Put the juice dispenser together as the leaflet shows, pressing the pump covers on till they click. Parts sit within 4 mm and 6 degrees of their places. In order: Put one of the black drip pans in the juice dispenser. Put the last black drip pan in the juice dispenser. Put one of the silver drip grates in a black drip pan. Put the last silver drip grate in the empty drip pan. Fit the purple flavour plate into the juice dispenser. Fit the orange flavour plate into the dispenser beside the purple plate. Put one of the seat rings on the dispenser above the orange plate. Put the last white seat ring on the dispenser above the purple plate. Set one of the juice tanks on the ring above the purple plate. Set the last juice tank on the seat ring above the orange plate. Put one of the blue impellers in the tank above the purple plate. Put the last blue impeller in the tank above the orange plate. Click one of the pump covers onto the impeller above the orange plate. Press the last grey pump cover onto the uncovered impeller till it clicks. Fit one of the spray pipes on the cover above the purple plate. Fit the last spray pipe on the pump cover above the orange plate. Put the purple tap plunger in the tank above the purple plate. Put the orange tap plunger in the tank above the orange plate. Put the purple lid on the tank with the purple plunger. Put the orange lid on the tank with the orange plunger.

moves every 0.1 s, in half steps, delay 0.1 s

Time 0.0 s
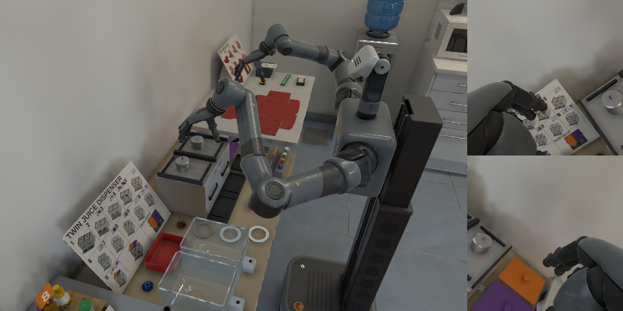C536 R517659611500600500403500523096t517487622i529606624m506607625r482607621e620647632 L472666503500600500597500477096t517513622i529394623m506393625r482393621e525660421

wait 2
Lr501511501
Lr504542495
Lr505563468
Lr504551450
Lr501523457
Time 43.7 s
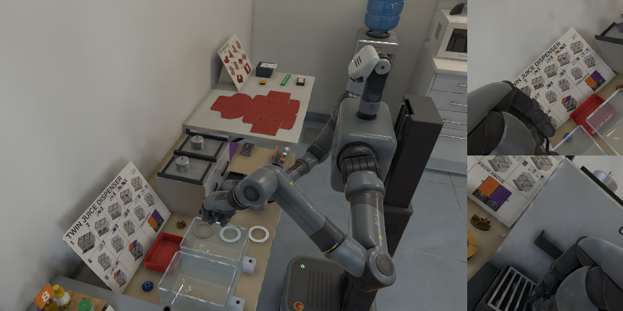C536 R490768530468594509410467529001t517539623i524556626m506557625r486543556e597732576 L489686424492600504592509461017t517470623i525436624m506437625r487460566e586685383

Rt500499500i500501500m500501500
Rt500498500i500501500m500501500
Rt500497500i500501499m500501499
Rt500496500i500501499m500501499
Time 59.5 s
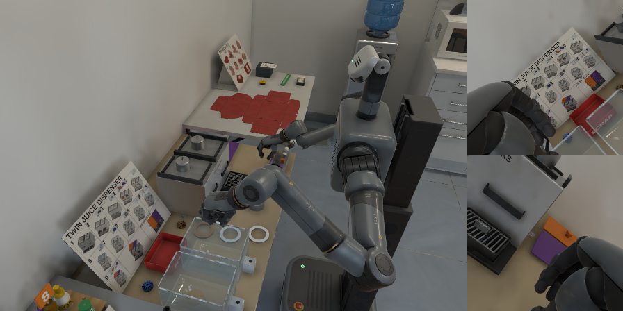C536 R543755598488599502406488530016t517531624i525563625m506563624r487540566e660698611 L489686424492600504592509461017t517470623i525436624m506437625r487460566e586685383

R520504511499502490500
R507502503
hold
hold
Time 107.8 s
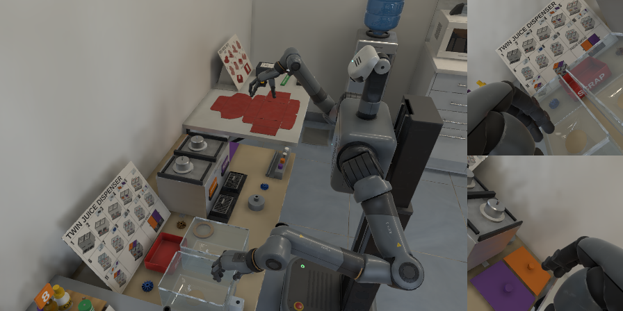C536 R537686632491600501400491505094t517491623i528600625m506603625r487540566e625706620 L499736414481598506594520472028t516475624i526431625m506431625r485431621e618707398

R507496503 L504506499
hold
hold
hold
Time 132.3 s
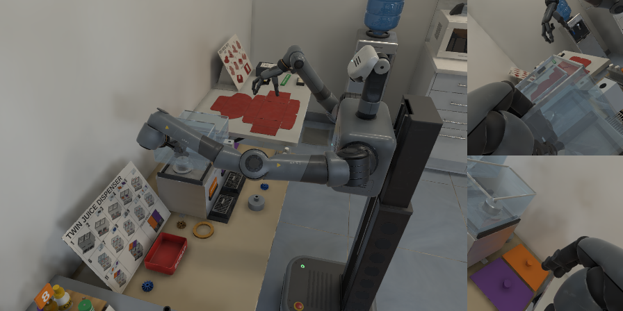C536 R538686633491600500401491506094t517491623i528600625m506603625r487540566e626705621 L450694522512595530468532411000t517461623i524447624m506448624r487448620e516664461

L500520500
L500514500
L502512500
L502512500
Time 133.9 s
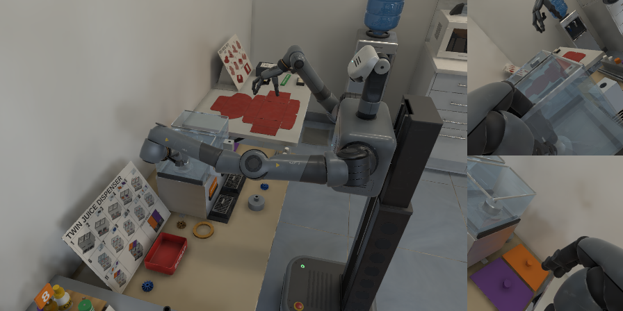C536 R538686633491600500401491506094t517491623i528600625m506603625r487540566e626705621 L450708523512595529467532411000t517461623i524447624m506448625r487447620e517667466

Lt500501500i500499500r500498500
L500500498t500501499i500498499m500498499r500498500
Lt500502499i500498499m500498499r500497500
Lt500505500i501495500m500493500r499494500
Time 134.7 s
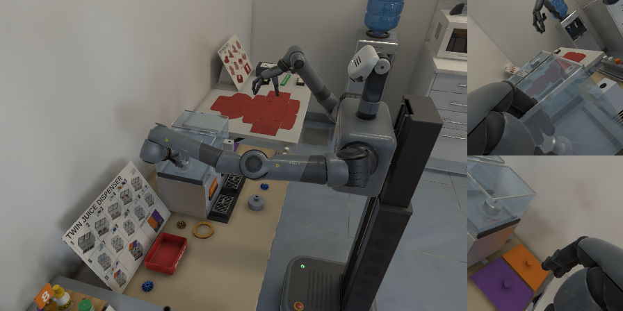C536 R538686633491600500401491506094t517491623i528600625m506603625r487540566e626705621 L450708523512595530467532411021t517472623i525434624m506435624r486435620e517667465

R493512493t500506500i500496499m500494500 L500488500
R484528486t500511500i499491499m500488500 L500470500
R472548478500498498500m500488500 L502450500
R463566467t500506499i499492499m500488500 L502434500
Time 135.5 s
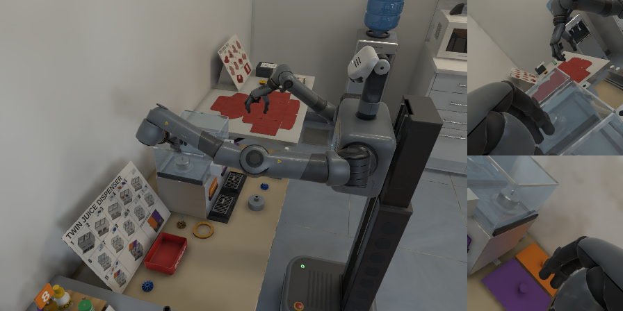C536 R526710622494600500400494504057t517509624i527583625m506583625r487540566e627712615 L450685521511595530469532410022t517472623i525434624m506434624r486434620e516661458

R475578451t500499500i500499500m500499500 L511450428498484500500
R480582446t500505500i500498500m500497500 L515456411496478501500
R487584441t500501500i500499500m500499500 L522468402496474499500
R495582436500500500500t500502500i500498500m500498500 L527478399498470500500
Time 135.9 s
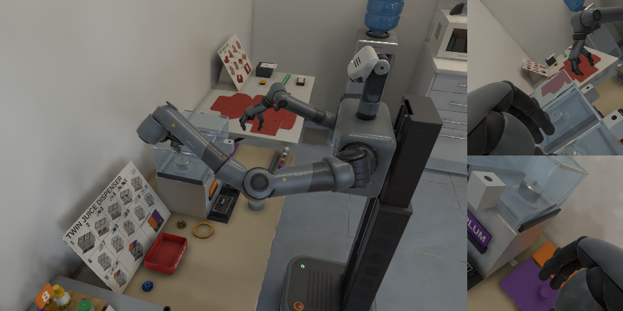C536 R521728610494600500400494503052t517512624i527581625m506580625r487540566e630718609 L453676502506596528484529406022t517472623i525434624m506434624r486434620e519668435

R504580431t500501500i500500501m500501500 L531492396496468501500
R513578427500498500500i500501500 L533504398494464499500
R519576426m500501500 L538512399494460499500
R526572427 L542518401494458499500
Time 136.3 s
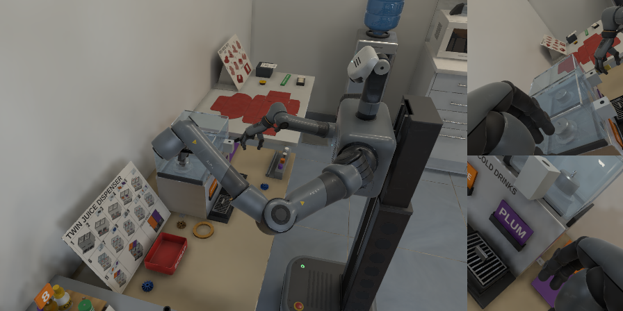C536 R523746594494600500400494502052t517512624i527581625m506581625r487540566e636723601 L460676479497597525511525404022t517472623i525434624m506434624r486434620e533673409

R534566426 L544518404493454497500
R539562423500500498500i500499500 L546518404493450497500
R541556423 L547516406491448497500e616472422
R540546429 L547514410491448495500e598500449
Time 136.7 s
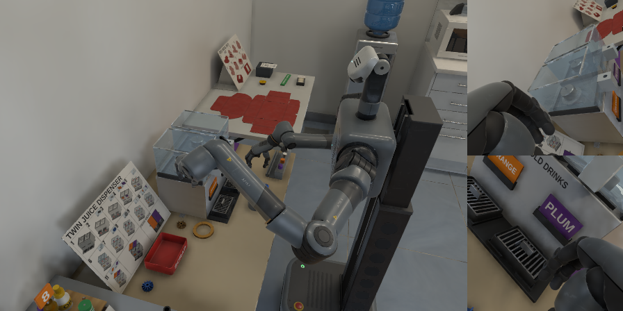C536 R531760577495600500400495502052t517512624i527581625m506581625r487540566e645725590 L470680457490598518547520414022t517472623i525434624m506434624r486434620e557670389

R536538442 L550514412491448493500e586536467
R528526457 L551516408493446493500e585544475
R520514471 L551518408495446493500e581542484
R510506486500498500500 L550518414495450491500
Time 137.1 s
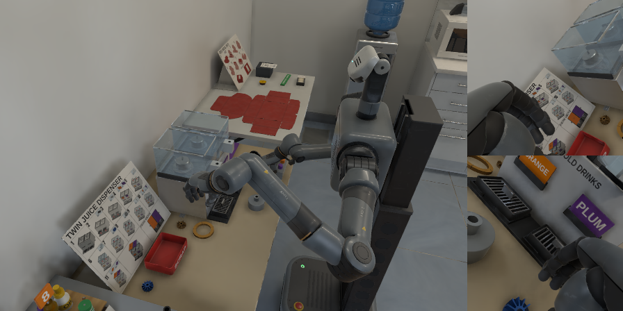C536 R538765567495600500400495503052t517512624i527581625m506581625r487540566e652725583 L481682437489599509578514439022t517472623i525434624m506434624r486434620e576678383

L544516427495458493500
L532516447495468495500
R498500500 L521514465497478494500
L509508480
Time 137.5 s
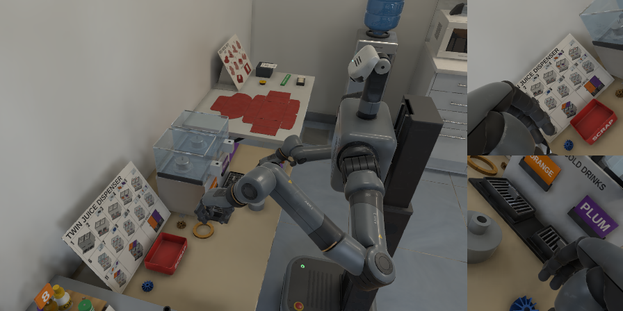C536 R538766566495600500400495502052t517512624i527581625m506581625r487540566e652725583 L489685425491599504591510461022t517472623i525434624m506434624r486434620e587684383

hold
hold
hold
hold
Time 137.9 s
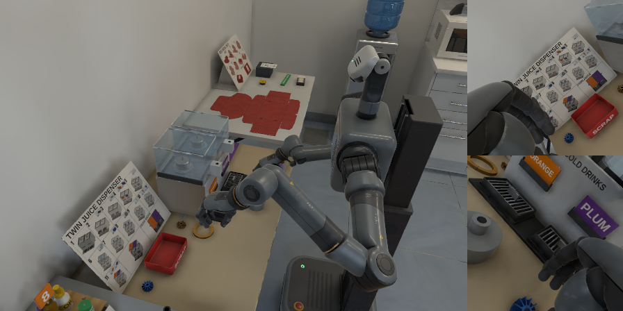C536 R538766566495600500400495502052t517512624i527581625m506581625r487540566e652725583 L489685424492600503592509461022t517472623i525434624m506434624r486434620e587684383

hold
L498502500
hold
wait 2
R500514502
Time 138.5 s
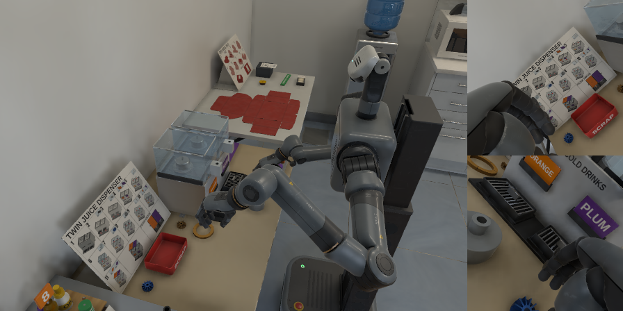C536 R538766566495600500400495502052t517512624i527581625m506581625r487540566e652725583 L489686424492600503592509461022t517472623i525434624m506434624r486434620e587684383

R500528502
R500534500
R500534500t500502500i500497500m500497500
R500530500t500508500i499492500m500491500
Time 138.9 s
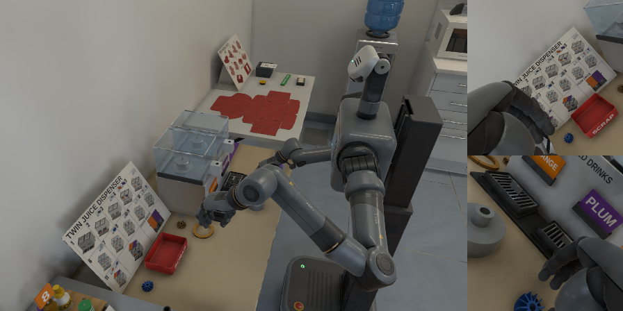C536 R538771566495600500400495502052t517512624i527581625m506581625r487540566e652725582 L489686424492600503592509461022t517472623i525434624m506434624r486434620e587684383

R502526500t500512500i499488500m500488500
R502514500t500511500i499488500m500488500
Rt500511500i499495500m500494500
Rt501502499i500499499m500499499
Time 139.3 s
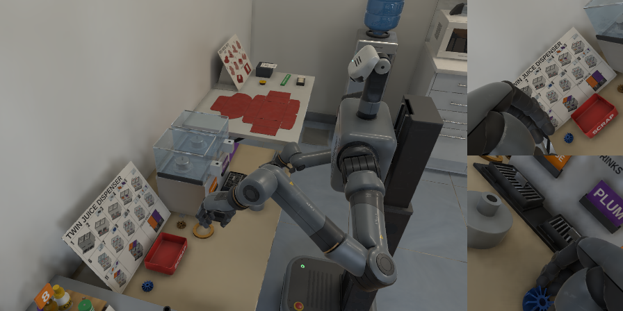C536 R538775566495600500400495502035t516519624i526570625m506570625r487540566e653725581 L489686424492600504592509461022t517472623i525434624m506434624r486434620e587684383

Rt501507498i500497499m500497498r500500499
R498504502t502512497i500494498m500494497r500500497
R500490502t501514497
R500474502t501514498i499493499m500493499r500500497
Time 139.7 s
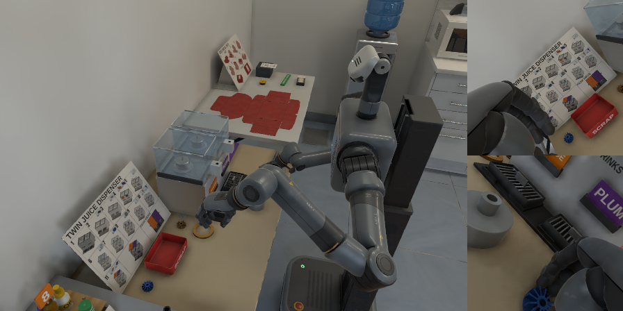C536 R538775566495600499400495502034t516519623i526569624m506570624r487540565e652725581 L489686424492600504592509461022t517472623i525434624m506434624r486434620e587684383

R500466500t501512498i500494499m500495499r500500497
R500468500t501509499i500495500
R500482500i500495499r500500497
R498494500
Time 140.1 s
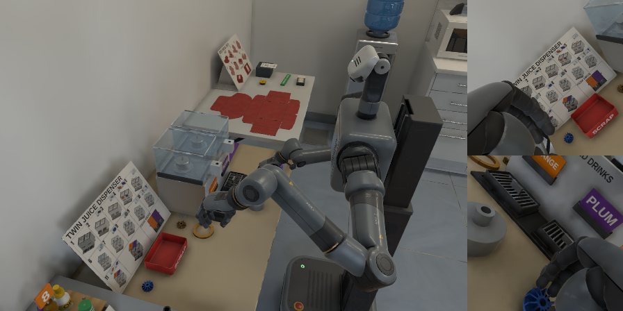C536 R538769566495600500400495502033t516520623i526569625m506570625r487540561e653725582 L489686424492600503592509461022t517472623i525434624m506434624r486434620e587684383

Rr500501497 L500500500
hold
R498496502
R489484510t501510498i500496499m500496499r500501499
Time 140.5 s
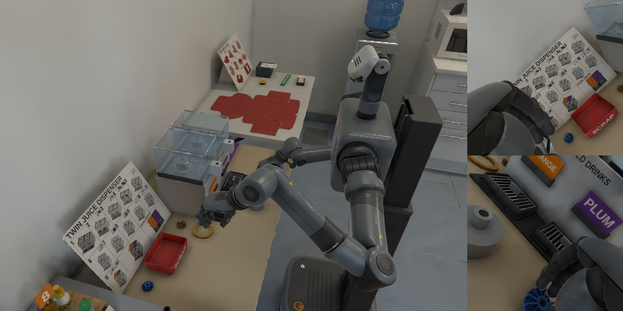C536 R538769566495600500400495502033t516519624i526569625m506569625r487541558e652725583 L489686424492600503592509461022t517472623i525434624m506434624r486434620e587684383

R479468521
R468448531
R461430538
R459418538
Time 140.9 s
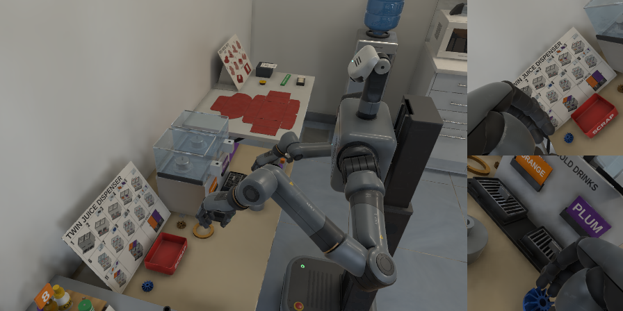C536 R532760572495600500400495502033t516520623i526569625m506570625r487542557e645726588 L489686424492600503592509461022t517472623i525434624m506434624r486434620e587684383

R461410536
R462404532
R466400527
R469398521
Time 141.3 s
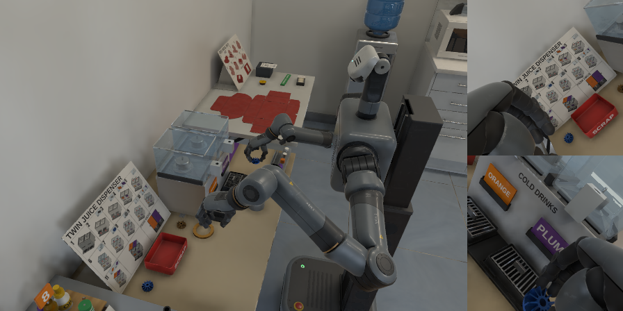C536 R525742579495600500400495502033t516520623i526569625m506570625r487542557e634726595 L489686424492600503592509461022t517472623i525434624m506434624r486434620e587684383

R472398516
R471398510
R471396508
R470398504e399476515
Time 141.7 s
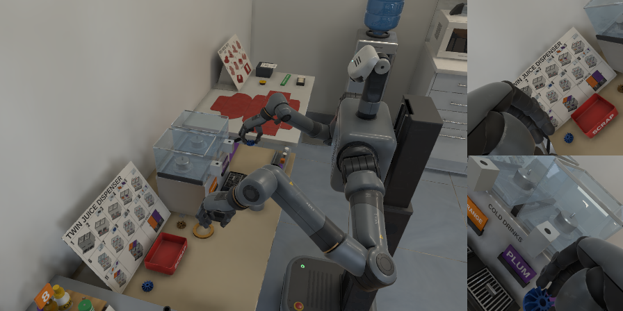C536 R517717583495600500400495501033t516520623i526569625m506570625r487542557e610723603 L489686424492600503592509461022t517472623i525434624m506434624r486434620e587684383

R468400501
R457402498
R447408498e411428538
R430424494e429406555
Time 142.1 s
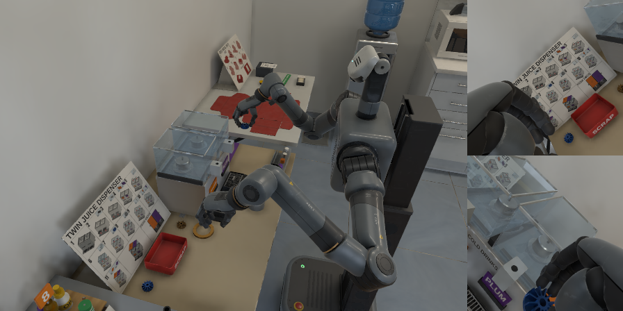C536 R509695583495600500400495501033t516520623i526569625m506570625r487542557e588712607 L489686424492600503592509461022t517472623i525434624m506434624r486434620e587684383

R417444496e443404549
R403470498t501512498i500494499m500494498r500501499e444428518
R396496497t501513498e446458490
R394524496t501514498i500493499m500493498e452478477
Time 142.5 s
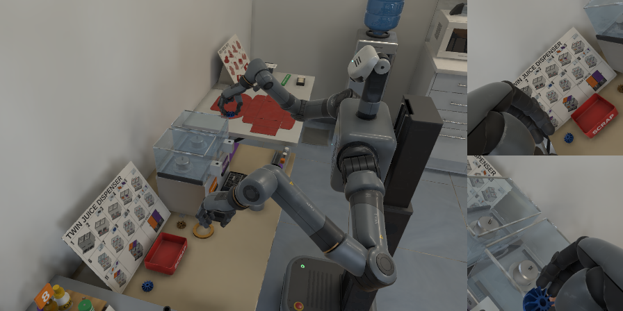C536 R490685582496600500400496502033t516520623i526569625m506569625r486543557e575696612 L489685424491600503592509461022t517472623i525434624m506434624r486434620e587684383

R400542497
R409560501
R420572504
R434576504
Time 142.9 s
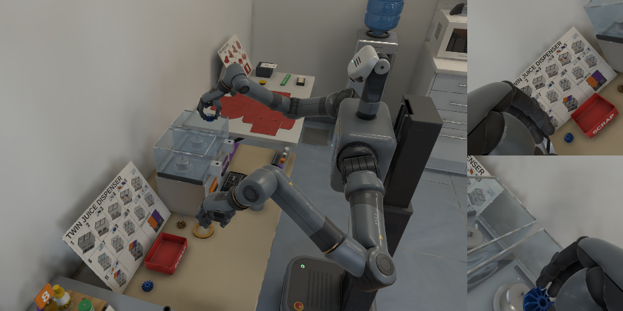C536 R469694582496600500400496502033t516520624i526569625m506569625r486543556e567694606 L489686424492600503592509461022t517472623i525434624m506434624r486434620e587684383

R448576506500500502500
R464564505
R477546506
R490526501
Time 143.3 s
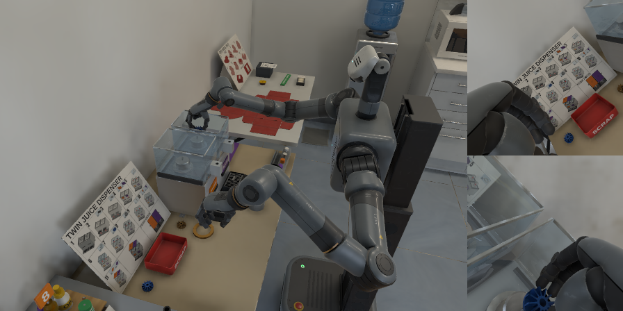C536 R459707583496600500400496502033t516520624i526569625m506569625r486543556e566695603 L489686424492600503592509461022t517472623i525434624m506434624r486434620e587684383

R498510500t502509499i500495499m500495499
hold
Rm500495498
R500502500t501510498
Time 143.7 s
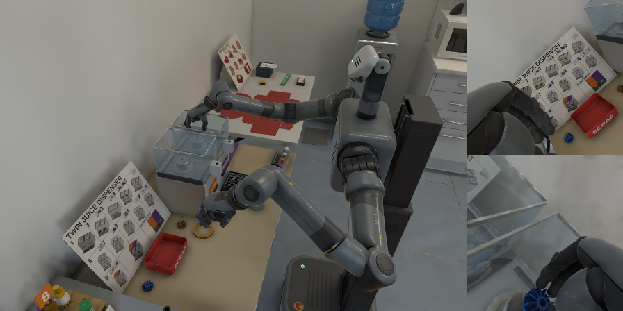C536 R458710583495600500400495502033t517519624i526569625m506569625r486543556e566696602 L489686424492600503592509461022t517472623i525434624m506434624r486434620e587684383

R500510500
R502516500
R502514500
R500512500
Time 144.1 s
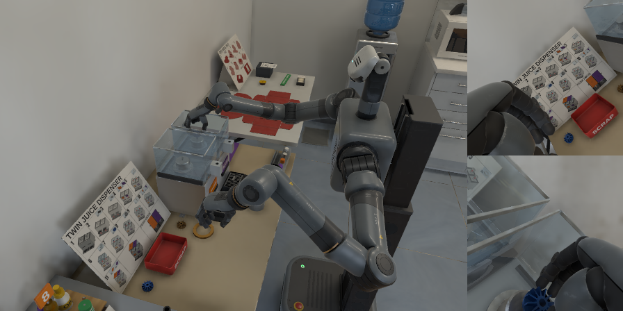C536 R458712583495600500400495502033t517519624i526569625m506569624r486543556e566697602 L489686424492600503592509461022t517472623i525434624m506434624r486434620e587684383

R500514500
R500516500
R500516500
R500516500
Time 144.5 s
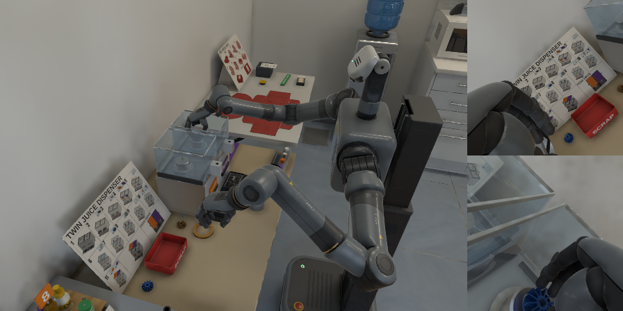C536 R458715583495600500400495502033t517519624i526569625m506569624r486543556e567698602 L489686424492600503592509461022t517472623i525434624m506434624r486434620e587684383

R500510500
R502504500t499510499m500496499
hold
R500502500
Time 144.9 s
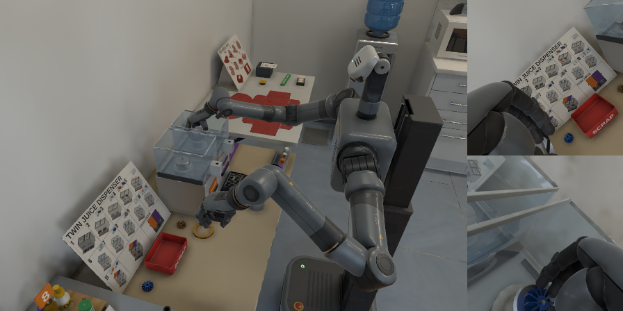C536 R458717583495600500400495502033t516519624i526569625m506569625r486543556e567699602 L489686424492600503592509461022t517472623i525434624m506434624r486434620e587684383

Rt501508499i500497499m500496499
Rt501503500i500499500m500499500
R500500500t501499500i500501500m500501500
Rt500499500i500501500m500501500
